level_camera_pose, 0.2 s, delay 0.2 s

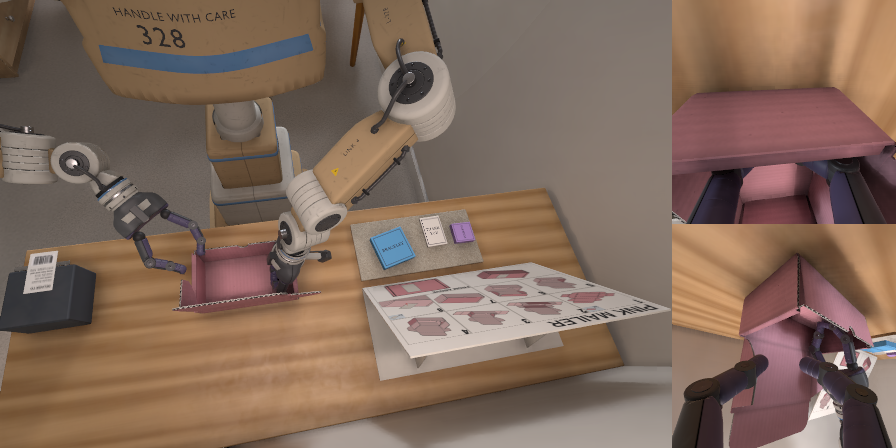R -237 640 187, 63 57 -52, 63 0 77, 30, tips 0 -24 146, 0 23 146. L -83 737 169, -29 95 -16, 20 -10 -97, 0, tips 0 4 145, 0 -5 145. Base. Camera 754, 7 92 38, 100 -7 0
R441660297563557448563500577030t500500500i500500500 L479684292471595484520490403000t500500500i500500500 B500500500

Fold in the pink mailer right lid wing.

R441660297564557448563500577022t500504500i500495500 L479686294472595487519492402000t500477484i500534475
